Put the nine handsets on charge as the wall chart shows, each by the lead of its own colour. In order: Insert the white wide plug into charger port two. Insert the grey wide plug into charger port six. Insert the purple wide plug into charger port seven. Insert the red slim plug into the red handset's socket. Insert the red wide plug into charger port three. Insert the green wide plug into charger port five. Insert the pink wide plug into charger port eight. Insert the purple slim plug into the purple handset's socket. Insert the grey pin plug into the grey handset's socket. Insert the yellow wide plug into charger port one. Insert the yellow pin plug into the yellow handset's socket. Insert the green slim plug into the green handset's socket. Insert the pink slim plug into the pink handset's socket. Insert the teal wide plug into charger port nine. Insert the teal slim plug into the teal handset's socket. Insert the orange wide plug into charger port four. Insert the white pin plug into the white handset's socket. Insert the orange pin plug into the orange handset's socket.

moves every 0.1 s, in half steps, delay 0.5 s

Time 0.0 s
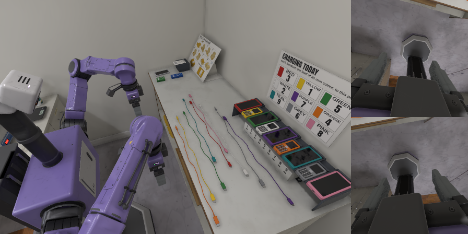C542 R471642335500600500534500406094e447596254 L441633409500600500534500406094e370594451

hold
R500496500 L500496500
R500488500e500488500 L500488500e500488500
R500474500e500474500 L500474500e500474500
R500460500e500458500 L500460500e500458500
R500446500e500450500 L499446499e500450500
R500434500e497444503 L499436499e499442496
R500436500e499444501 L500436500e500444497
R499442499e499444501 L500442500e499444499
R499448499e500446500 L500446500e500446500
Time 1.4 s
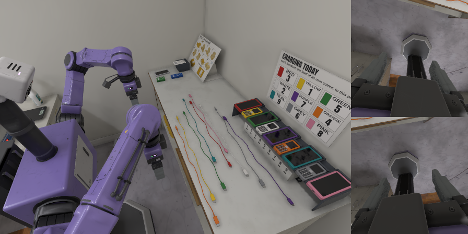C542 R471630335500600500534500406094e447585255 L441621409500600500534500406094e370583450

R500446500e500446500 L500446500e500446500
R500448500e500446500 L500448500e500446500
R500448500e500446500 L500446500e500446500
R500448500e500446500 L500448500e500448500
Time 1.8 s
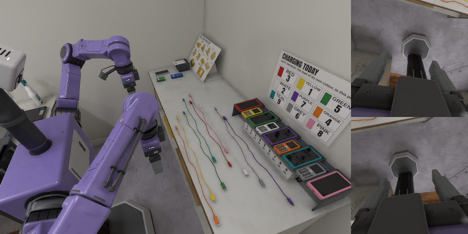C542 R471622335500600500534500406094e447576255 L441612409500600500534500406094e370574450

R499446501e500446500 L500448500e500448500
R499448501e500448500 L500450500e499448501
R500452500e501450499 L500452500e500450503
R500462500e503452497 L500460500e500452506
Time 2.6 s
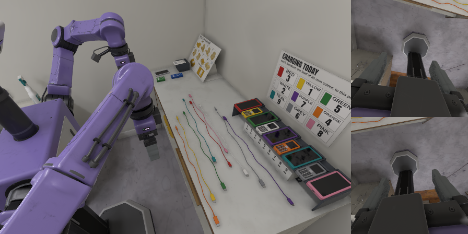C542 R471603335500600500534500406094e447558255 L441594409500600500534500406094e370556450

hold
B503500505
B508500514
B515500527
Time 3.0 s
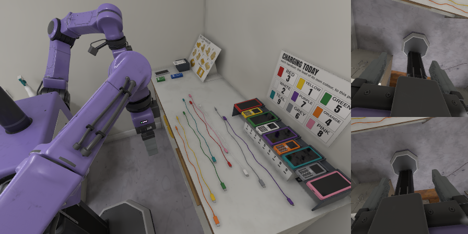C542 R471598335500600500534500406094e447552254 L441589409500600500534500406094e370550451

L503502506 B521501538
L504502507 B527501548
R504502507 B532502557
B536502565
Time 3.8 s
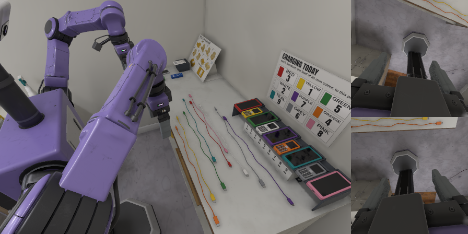C542 R479598352500600500546500411094e463552267 L440589422500600500546500411094e365550454

B546504581
R496498501 B545504580
B543503576
B540503569
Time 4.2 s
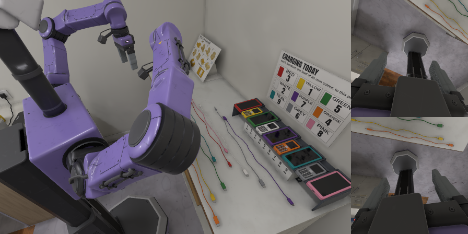C542 R489598383500600500564500423094e490552296 L436589444500600500564500423094e356550459

B536503564
B532502556
B527502545
R501498496 L500498497 B521501536
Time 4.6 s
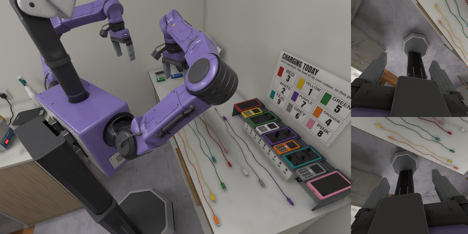C542 R491598420500600500580500440094e513552335 L425589467500600500580500440094e344550462

B514501526
R501498493 B508501515
L501498493 B503501509
B501501515
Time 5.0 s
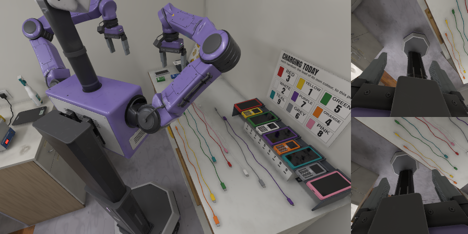C542 R487598448500600500589500455094e525552371 L414589482500600499590500456094e334550462

B500501531
B501501549
R494500506 L493500504 B502501561
B502501568
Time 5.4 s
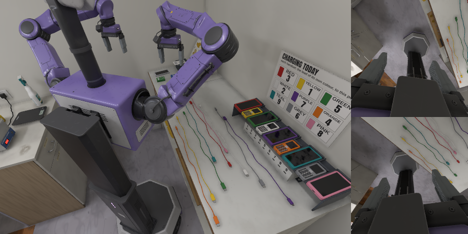C542 R484598458500600500592500461094e527552386 L409589487500600499592500462094e331550462

B502501570
B502501568
B502501561
B501501549
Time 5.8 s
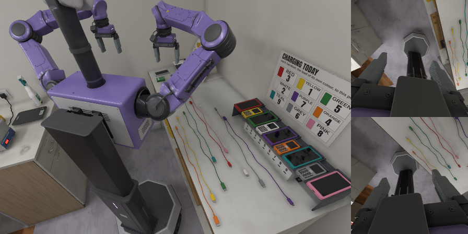C542 R477598464500600500596500471094e527552395 L399589486500600500596500471094e325550456

B501501534
L503500500 B500501518
R504500499
L506500500
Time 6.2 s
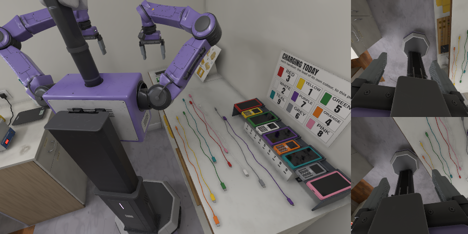C542 R458598477500600500600500490094e522552419 L378589482500600500600500491094e311550438

hold
hold
hold
B500500500
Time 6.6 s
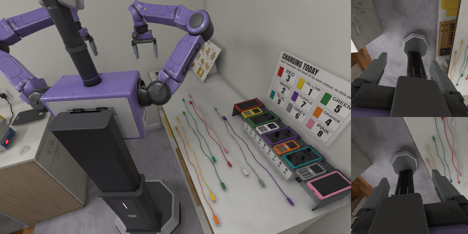C542 R450598482500600500600500499094e517552431 L369589480500600500600500499094e306550427

R500502500
R504508501499504499500
R507518504497508497500
R510530507496516496500e496498501
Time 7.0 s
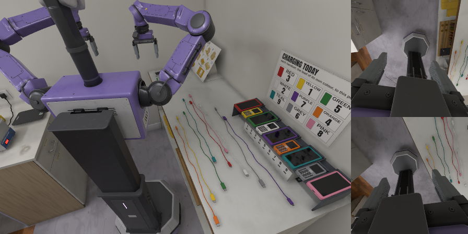C542 R451598481500600500600500499094e517552431 L370589479500600500600500499094e306550427

R514544509494522494500e494496500
R521556510492530494500e494494500
R530570510492536492500e494496503
R538582507490544490500e493496504
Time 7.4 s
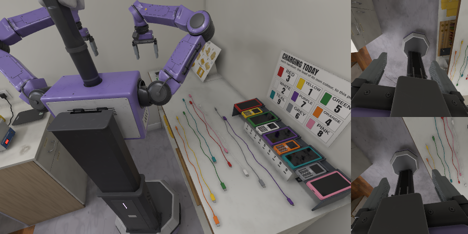C542 R451599481500600500600500498094e517552431 L370589479500600500600500499094e306550427

R548592506489550486500e490496504
R557602503487558484500e490494504
R566610496486564483500e489494506
R578616487487572482500e490494504
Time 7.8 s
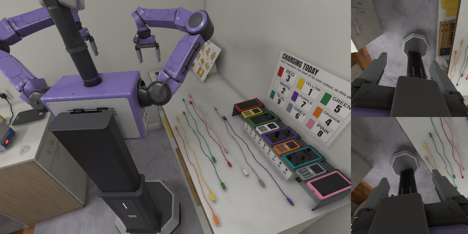C542 R453606483503600495599496485094e517551432 L370589480500600500600500499094e306550427

R591620478489578477500e489492503
R602620466492586475500e489492500
R613618452492592472500e489490500
R623612439493598467500e487490499
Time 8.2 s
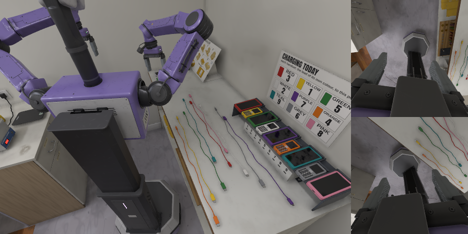C542 R461622484508599487589487457094e515551433 L370589480500600500600500499094e306550427

R632604425494604463500e486488497
R639594413497610460500e486488494
R646582400499612456500e487486493
R653570393506612452500e489486491
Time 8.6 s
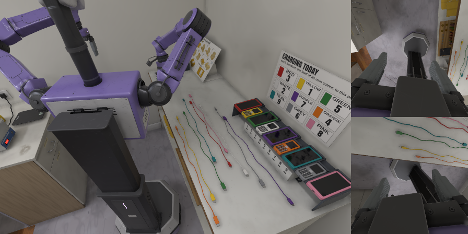C542 R477643480512596475558473423094e513550433 L370589480500600500600500499094e306550427

R667560398514606449500e492486489
R685550408527592448500e497488486
R701538418537576449500e503492483
R707524415543562449500e507492479
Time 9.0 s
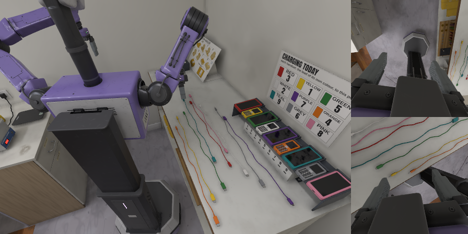C542 R499660467512592464498464407094e511548433 L370589480500600500600500499094e306550427

R700510408545554452500
R687494398544544456500
R671484394542530463500
R650476396538512470500e514500477
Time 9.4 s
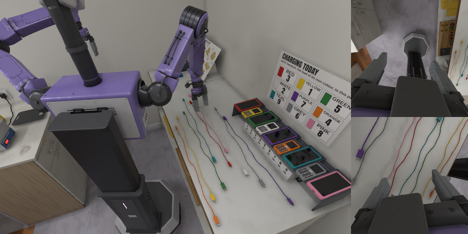C542 R527671450516592464437481425094e511547431 L370589480500600500600500499094e306550427

R623474400533496482500e517502477
R592476403527484493500e518506479
R562476401520476503500e516508484
R534478398513472510500e517508483
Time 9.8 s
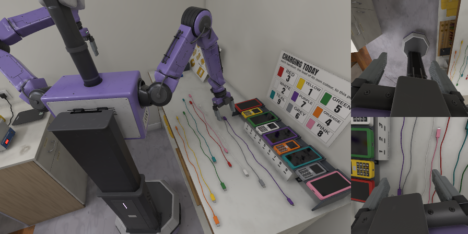C542 R560673434531593480416517449094e513546427 L370589480500600500600500499094e306550428

R506482398507470518500
R483484398504470524500
R465486397499468530500
R455484398491464531500e516506482
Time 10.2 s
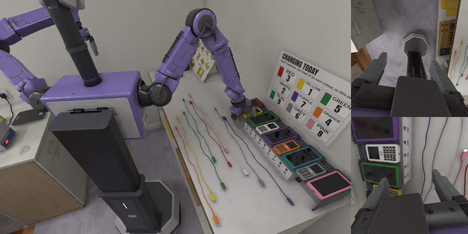C542 R580669417540591498419535453094e516546422 L370589479500600500600500499094e306550428

R451484405486458531500e513506484
R455484418484456530500e511506489
R463484432483456525500e508506494
R472486446484460521500e507506499
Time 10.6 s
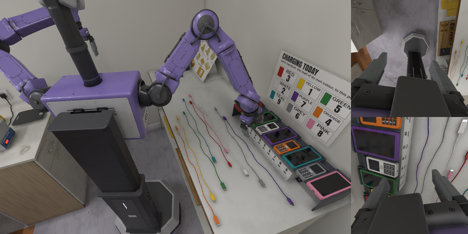C542 R581666400530595509425529441094e519547420 L370589480500600500600500499094e306550427

R479488459486466517500e506504500
R484492470490474513500
R490494482494484508500
hold
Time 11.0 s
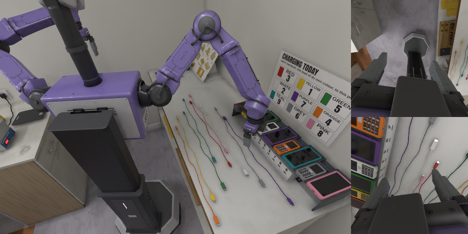C542 R573663385511599507437512423094e521548417 L370589479500600500600500499094e306550428

hold
R500500500
hold
hold
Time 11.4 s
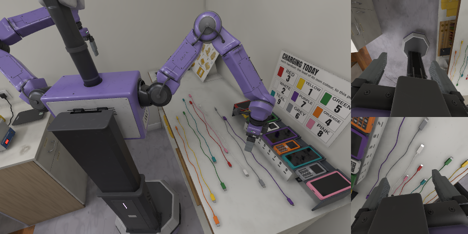C542 R570661378501600501453501412094e522549416 L370589480500600500600500499094e306550427

R500514494500506500500e511514506
R500530489500516500500e523528511
R500548483500528500500e534542514
R500560480500536500500e541550513
R500564477500542500500e544556510
R499566476499544499460e542558506
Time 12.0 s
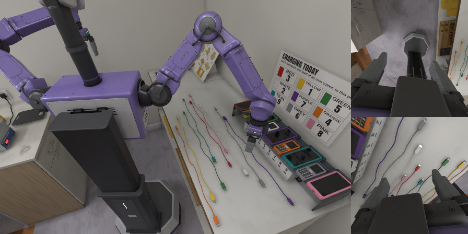C542 R569661377500600500454500411094e522549416 L370589480500600500600500499094e306550428

R499564476499544499460e538554496
R499564476499544499460e534548486
R500564477501544499472e534546477
R499566479501544499500e531544475
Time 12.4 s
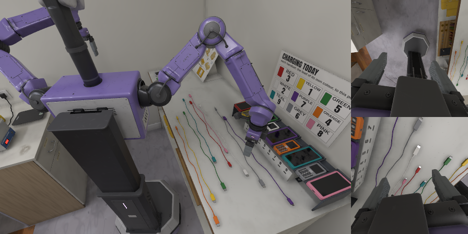C542 R569668375500600500443500418094e527555418 L370589480500600500600500499094e306550427

R500566483500544500500
R499566484499542499500
R500554489499538499500
R499542493499530499500
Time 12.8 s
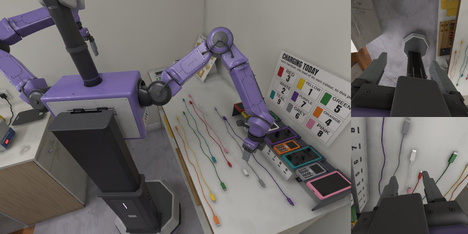C542 R569679371500600500424500435054e534564418 L370589480500600500600500499094e306550427

R500524497500518500500
hold
hold
hold
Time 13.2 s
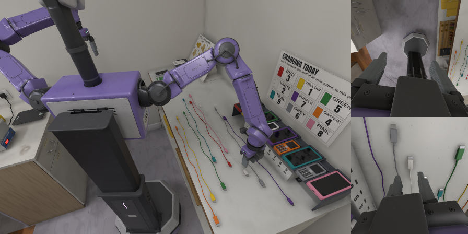C542 R569690368500600500410500456036e539572414 L370589479500600500600500499094e306550427

R500514500500500500489
R500528500
R497546500
R497554500
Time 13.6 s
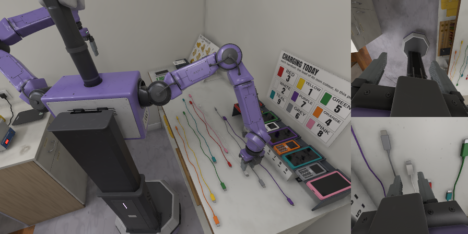C542 R569696367500600500405500469036e541576412 L370589480500600500600500499094e306550427

R499550499
R500538500
R500522500
hold
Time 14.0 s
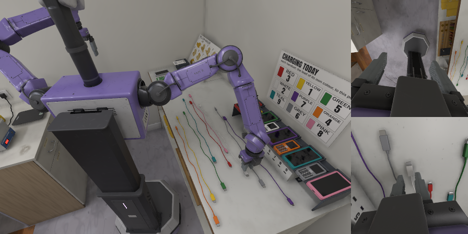C542 R569698367500600500405500469025e542577411 L370589480500600500600500499094e306550427

hold
hold
R500500500500502500475
hold
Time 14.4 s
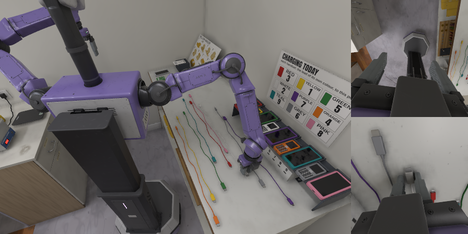C542 R569706367500600500405500469025e544582408 L370589480500600500600500499094e306550427

hold
hold
hold
hold
R500480500499498499500
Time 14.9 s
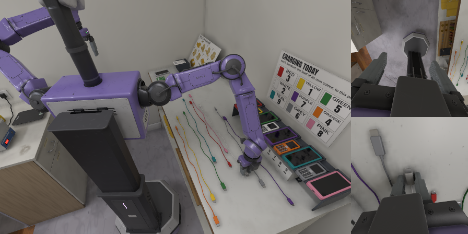C542 R569707367500600500405500469023e544583408 L370589480500600500600500499094e306550427

R500460500500496500500
R500440500500488500500
R499430501500476500500e482458530
R499426507500464500500
R500426514500458500500
R504432527501454501500
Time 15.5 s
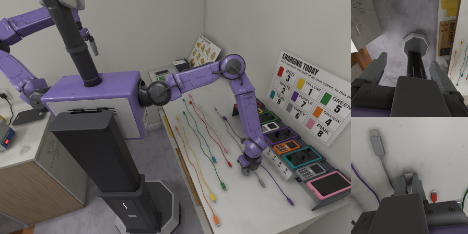C542 R569707367500600500405500469015e544583408 L370589480500600500600500499094e306550427

R507438538500452500500
R508448551500450500500
R510458561500450500500
R511474568500452503500
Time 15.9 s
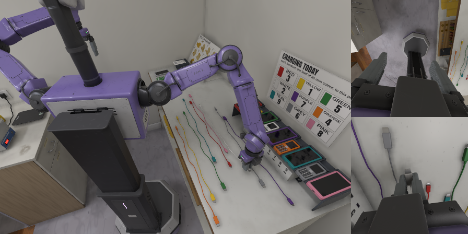C542 R569696367500600500409500459015e541576412 L370589480500600500600500499094e306550427

R514484574500452503500
R515494575500452500500
R514496576500452500500
R514498576500452500500
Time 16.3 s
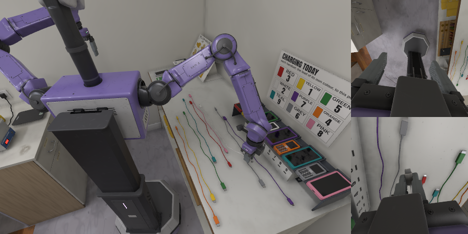C542 R570685373501600500424500435015e536567418 L370589479500600500600500499094e306550428

R513500575500452500500
R514500576500452500500
R514500576503452500500e486500525
R514500576501450501500e484500527
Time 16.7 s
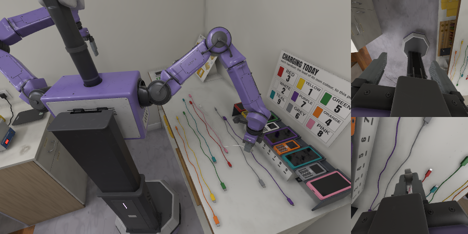C542 R572681384500600500445500417015e532563423 L370589480500600500600500499094e306550427

R513502575500450500500
R514510574500452500500
R515518569500452500500
R517534559501452499500
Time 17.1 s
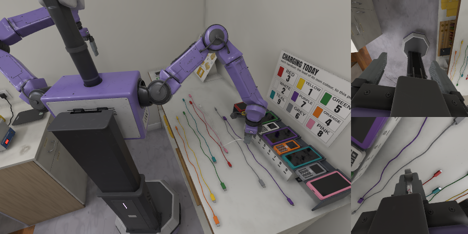C542 R575681397500600499470499405015e529562427 L370589480500600500600500499094e306550427

R520550548501454499500
R520562531501464499500
R518568518500474500500
R516560510
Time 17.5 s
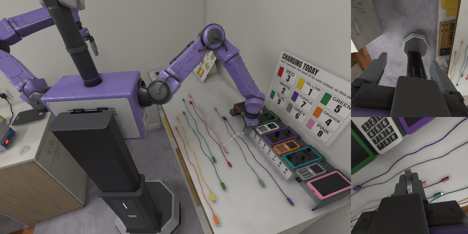C542 R577682410500600500499500400015e527563431 L370589480500600500600500499094e306550427

R511548506
R506528503
hold
hold
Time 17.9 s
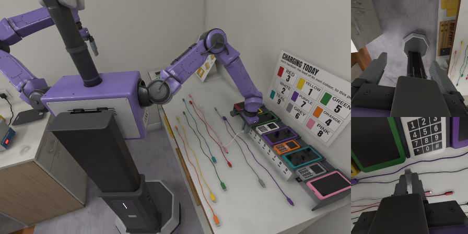C542 R580689419500600500525500403015e530568432 L370589480500600500600500499094e306550427

hold
hold
hold
R507500501
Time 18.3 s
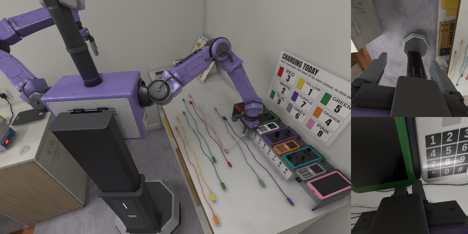C542 R582698420500600500531500405015e534575431 L370589480500600500600500499094e306550427

R511502503
R516502504
R516500504
R517500506
R518500507
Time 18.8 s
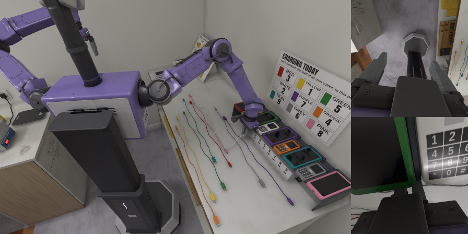C542 R582698420500600500531500405015e534575430 L370589480500600500600500499094e306550427

R523500509
R527500510
R525500509
hold
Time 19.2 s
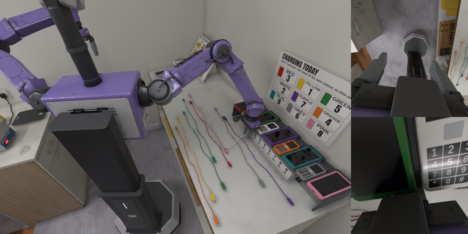C542 R585698421500600500531500405015e535576430 L370589480500600500600500499094e306550427

R508500503
R500502500
hold
hold
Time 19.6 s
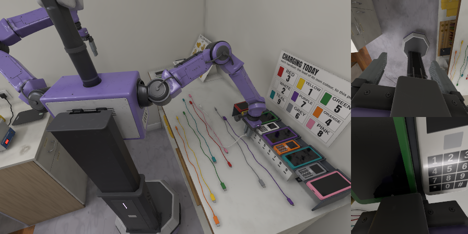C542 R586698421499600500531500405015e536578430 L369589479500600500600500499094e306550427

hold
hold
R500500500500500500510
R500500500500500500509
